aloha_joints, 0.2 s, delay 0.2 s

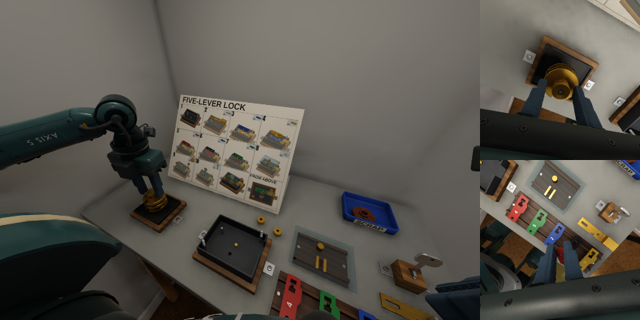R joints 119 55 -77 142 -59 90 -137, 253 -148 174, 14 14 -98, 74 -67 1, 12. L joints 62 95 -48 130 -79 100 -132, 294 379 85, 0 0 -100, 20 -98 0, 40. Torso joints 308. Base. Head 24 34. Camera 110 36 395, 75 34 -57, 41 -91 0
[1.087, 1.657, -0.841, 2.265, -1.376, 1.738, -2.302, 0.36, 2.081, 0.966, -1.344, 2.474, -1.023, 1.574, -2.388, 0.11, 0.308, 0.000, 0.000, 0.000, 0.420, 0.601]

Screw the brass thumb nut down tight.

[1.179, 1.693, -0.795, 2.215, -1.286, 1.843, -2.390, 0.36, 2.072, 0.765, -1.336, 2.457, -1.132, 1.438, -2.272, 0.00, 0.308, 0.000, 0.000, 0.000, 0.419, 0.600]
